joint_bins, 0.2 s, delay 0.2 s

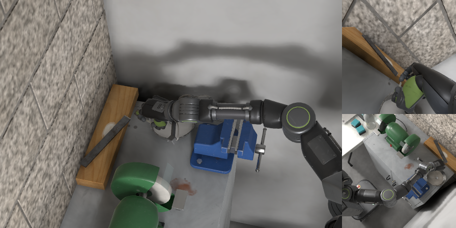R joints 108 55 59 63 -105 -37 36, 674 -394 974, 21 -13 -97, 94 -26 24, 10, tips 18 32 98, 21 66 97, 7 50 61, -12 46 56, -25 45 51. Torso joints 763. Camera 305 592 2421, 17 -57 -80, -97 -24 -3

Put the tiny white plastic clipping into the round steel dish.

132 133 121 127 129 118 104 0 128 128 128 128 128 128 128 128 128 128 128 128 128 128 128 128
